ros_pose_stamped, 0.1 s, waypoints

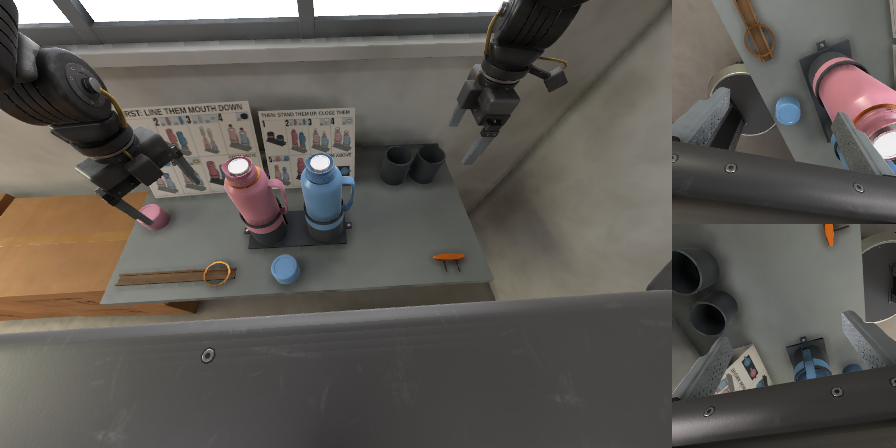R 499 -302 362, 0 0 -100, -100 7 0, 110. L 396 303 339, 1 0 -100, 82 -58 1, 103. Base. Camera 115 -4 693, 49 -3 -87, -6 -100 0
right_pose: {position: {x: 0.4991, y: -0.3021, z: 0.3624}, orientation: {x: 0.681, y: -0.733, z: 0.002, w: 0.000}}
right_gripper: {position: 0.1100}
left_pose: {position: {x: 0.3964, y: 0.3032, z: 0.3391}, orientation: {x: 0.888, y: 0.459, z: 0.002, w: 0.002}}
left_gripper: {position: 0.1029}
base: {forward: 0.0000, left: 0.0000, turn_left: 0.000}

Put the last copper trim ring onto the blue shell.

right_pose: {position: {x: 0.5007, y: -0.3022, z: 0.3614}, orientation: {x: 0.680, y: -0.733, z: -0.004, w: -0.003}}
left_pose: {position: {x: 0.3865, y: 0.3154, z: 0.2652}, orientation: {x: 0.881, y: 0.473, z: -0.003, w: 0.002}}
base: {forward: 0.0000, left: 0.0000, turn_left: -0.001}
